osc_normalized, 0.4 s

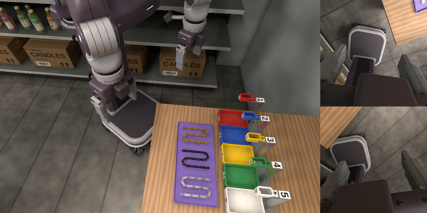R 387 -330 1008, 0 0 -100, 0 -100 0, 94. L 414 -18 994, 0 0 -100, 0 -100 0, 94. Camera 683 -502 1450, -37 45 -81, 77 64 0

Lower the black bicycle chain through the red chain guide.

[0.046, 0.026, -0.008, 0.002, 0.003, 0.029, -0.64, -0.016, 0.023, 0.002, 0.000, 0.000, 0.000, -1.00]
